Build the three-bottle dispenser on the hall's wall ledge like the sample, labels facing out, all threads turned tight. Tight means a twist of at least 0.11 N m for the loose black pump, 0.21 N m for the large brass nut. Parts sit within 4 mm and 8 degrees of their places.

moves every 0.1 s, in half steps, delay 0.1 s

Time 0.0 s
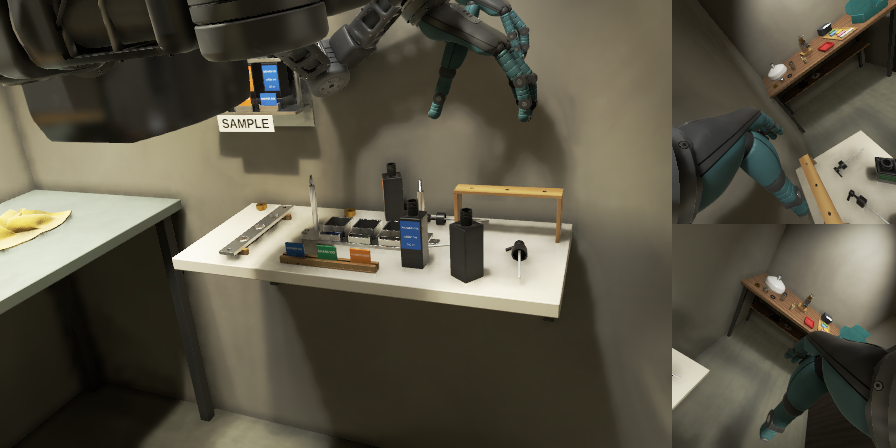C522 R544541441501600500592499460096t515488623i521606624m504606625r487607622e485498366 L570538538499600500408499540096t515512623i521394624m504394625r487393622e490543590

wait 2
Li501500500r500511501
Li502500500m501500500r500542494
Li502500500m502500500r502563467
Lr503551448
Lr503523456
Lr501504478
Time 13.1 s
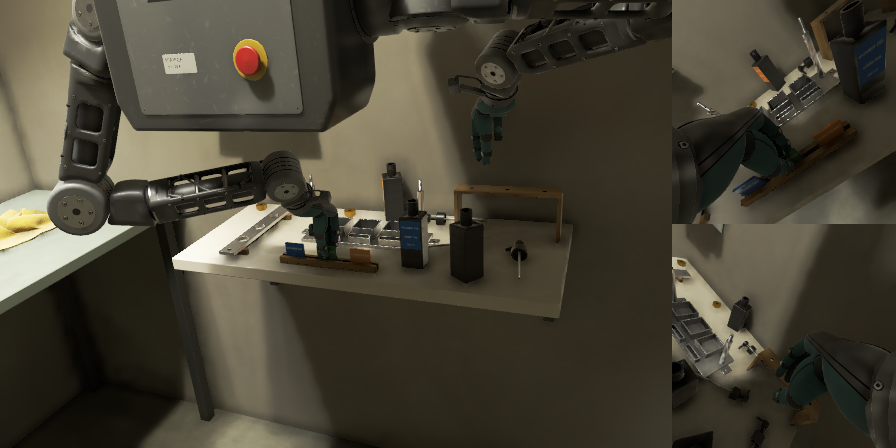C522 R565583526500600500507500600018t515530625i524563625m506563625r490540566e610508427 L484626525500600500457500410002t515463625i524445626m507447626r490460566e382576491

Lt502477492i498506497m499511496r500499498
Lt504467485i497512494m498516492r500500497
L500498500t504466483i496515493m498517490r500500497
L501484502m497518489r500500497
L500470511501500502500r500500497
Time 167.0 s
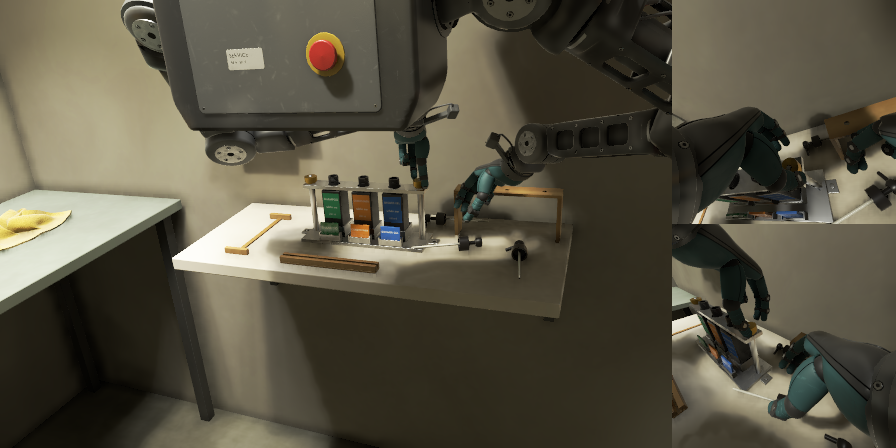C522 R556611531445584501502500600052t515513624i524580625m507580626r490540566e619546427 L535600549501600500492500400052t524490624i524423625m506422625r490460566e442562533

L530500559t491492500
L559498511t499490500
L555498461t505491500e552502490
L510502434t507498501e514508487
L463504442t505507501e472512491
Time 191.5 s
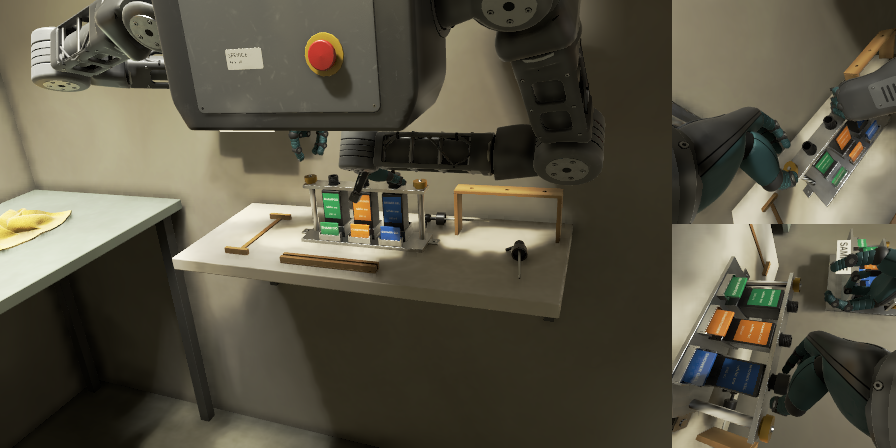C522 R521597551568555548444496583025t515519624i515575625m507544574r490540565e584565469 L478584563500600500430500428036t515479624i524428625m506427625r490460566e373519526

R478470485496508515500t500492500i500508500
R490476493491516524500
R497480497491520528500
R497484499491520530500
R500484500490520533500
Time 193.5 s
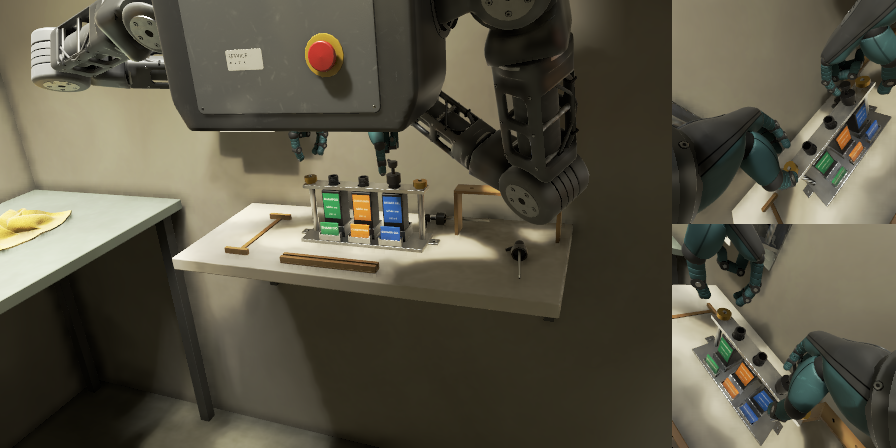C522 R516588546500600500506500600037t515512624i515583625m507544574r490540565e571575458 L478584563500600500430500428036t515479624i524428625m506427625r490460566e373519526

R517502514
R520500511
R523500507
R519498505
R506490499
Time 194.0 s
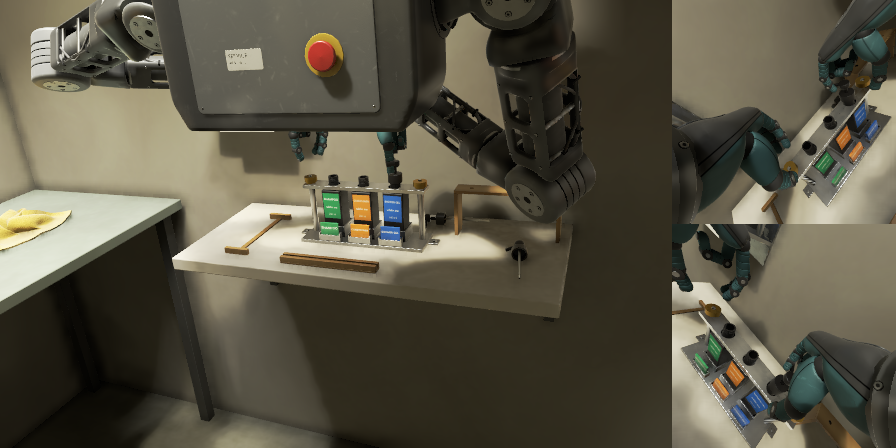C522 R521588548500600500507500600036t515512624i515582625m507544574r490540565e573575458 L478584563500600500430500428036t515479624i524428625m506427625r490460566e373519526

R495480498
R501472497e506492515
R515472495e525486513
R530482483e535490495
R532498473e533498475
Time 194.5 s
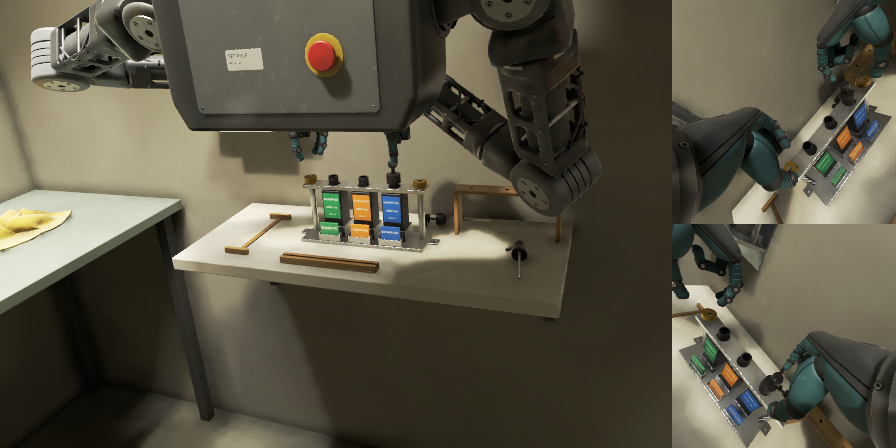C522 R523583547500600501507499600037t515512624i515583625m507544574r490540565e576573460 L478584563500600500430500428036t515479624i524428625m506427625r490460566e373519526

R521520473
R509534485
R496530506
R487518525
R476506530
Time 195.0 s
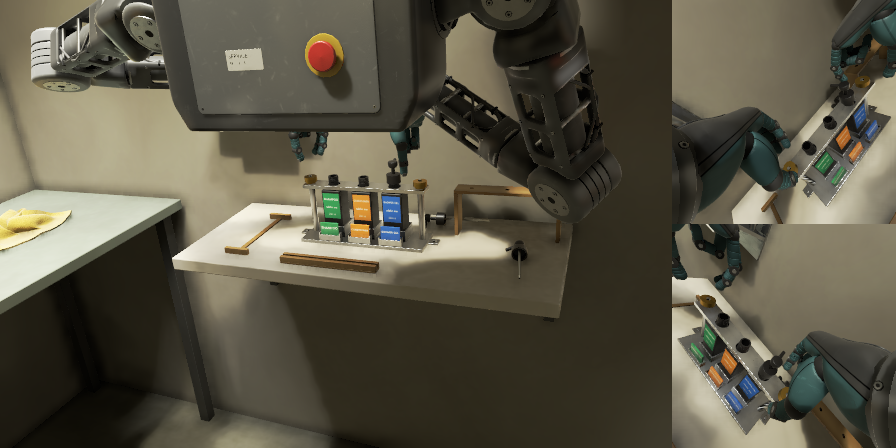C522 R526588545500600500507500600037t515512624i515583625m507544574r490540565e581574454 L478584563500600500430500428036t515479624i524428625m506427625r490460566e373519526

R469502520
R466500506e489494525
R465500496e493494518
R469500485
R476500476
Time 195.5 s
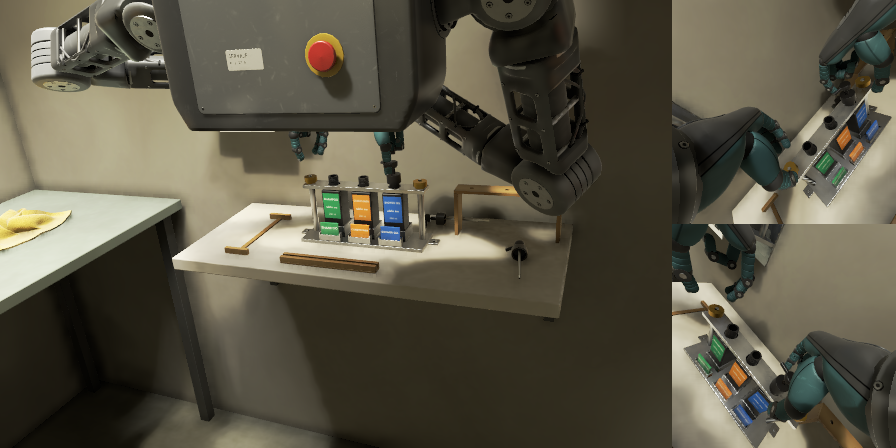C522 R518589547500600500507500600037t515512624i515583625m507544574r490540565e576573460 L478584563500600500430500428036t515479624i524428625m506427625r490460566e373519526

R486500469
R498500466
R509500466
R518500470
R521500482
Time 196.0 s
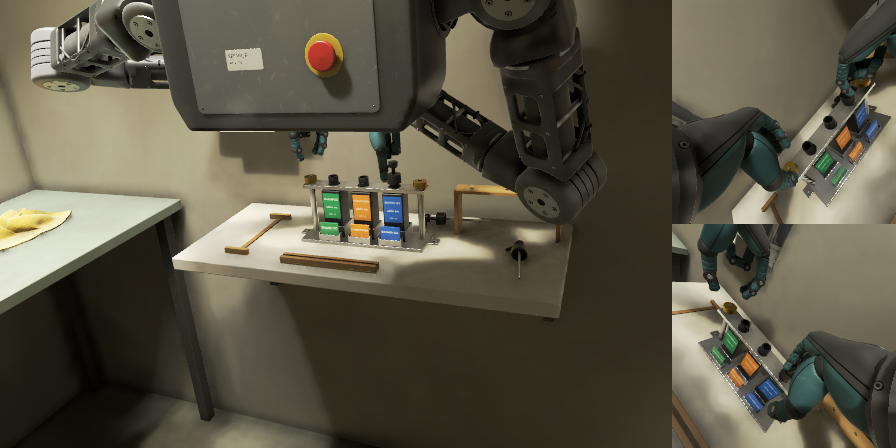C522 R516589540500600501507499600037t515512624i515583625m507544574r490540565e577575455 L478584563500600500430500428036t515479624i524428625m506427625r490460566e373519526

R516500491
R507500497
hold
R500500500
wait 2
R506500499
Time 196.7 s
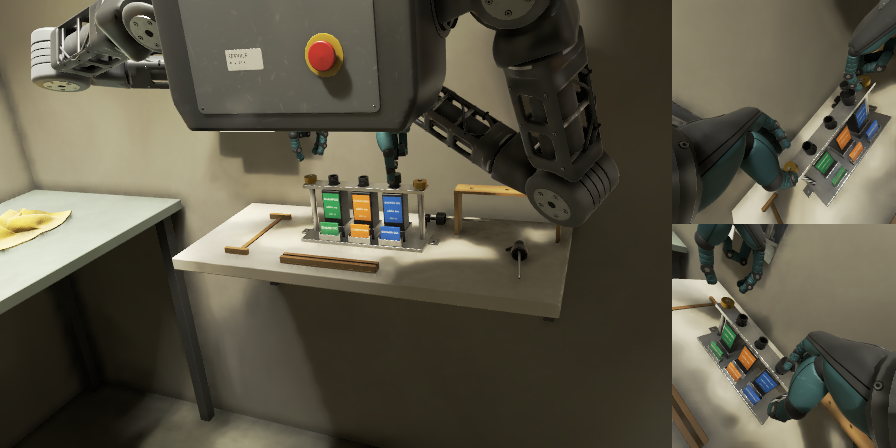C522 R520589537500600500507500600037t515512624i515583625m507544574r490540565e579575452 L478584563500600500430500428036t515479624i524428625m506427625r490460566e373519526

R513500499
R517500499
R513498501
R503490501
R494480501
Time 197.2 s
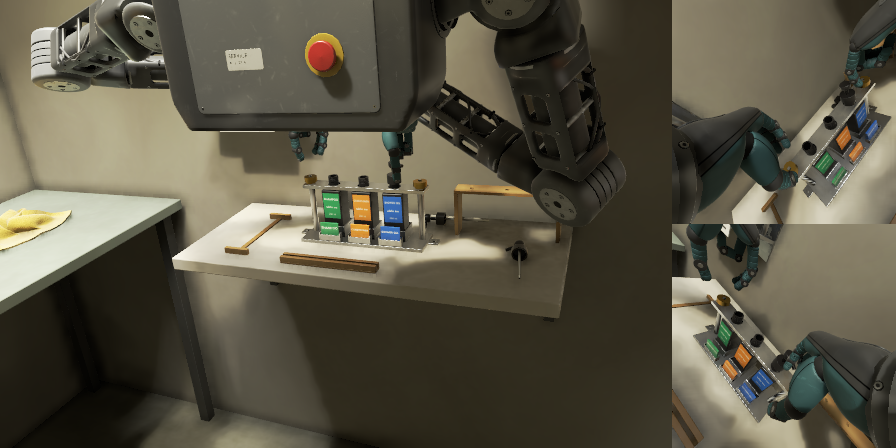C522 R522589537500600500507500600037t515512624i515583625m507544574r490540565e581574451 L478584563500600500430500428036t515479624i524428625m506427625r490460566e373519526

R500472504
R515470509
R527482521
R527498532
R519520529
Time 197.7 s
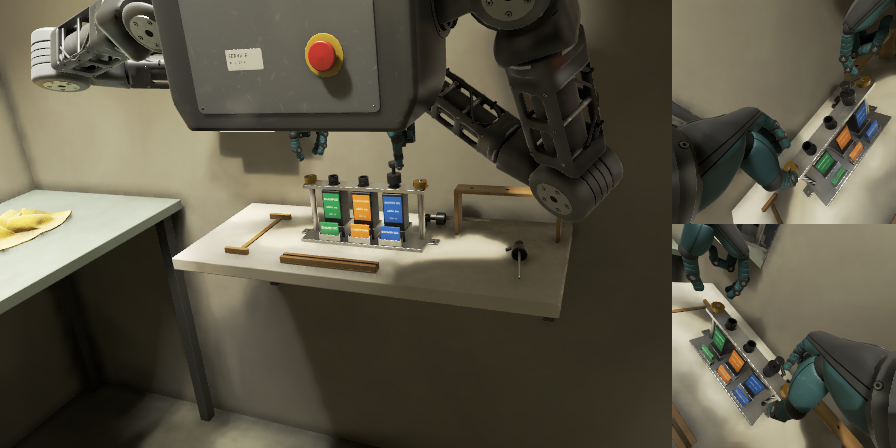C522 R525583539500600500507500600037t515512624i515583625m507544574r490540565e581573454 L478584563500600500430500428036t515479624i524428625m506427625r490460566e373519526

R506534515
R497530488
R488518468500500500500e508504479
R477508467e500504485
R468504477
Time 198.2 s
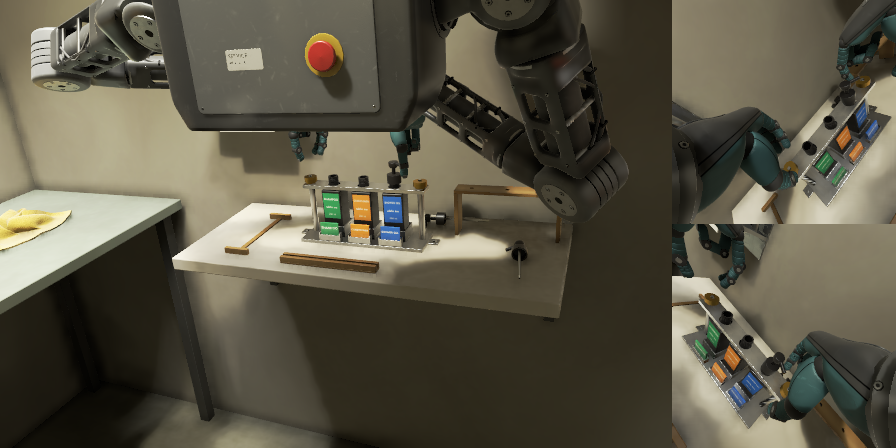C522 R527588541500600500507500600037t515512624i515583625m507544574r490540565e583573452 L478584563500600500430500428036t515479624i524428625m506427625r490460566e373519526

R460500494
R459500507
R467500523
R476500535
R494500540
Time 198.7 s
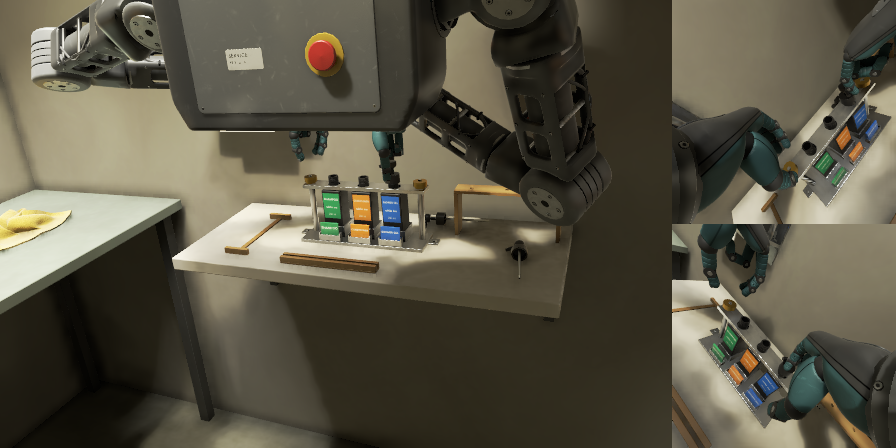C522 R517589539500600500507500600036t515512624i514582625m507544574r490540565e577575455 L478584563500600500430500428036t515479624i524428625m506427625r490460566e373519526

R509502540i501501500
R523502533
R535502524
R541500508i500502500
R541500493
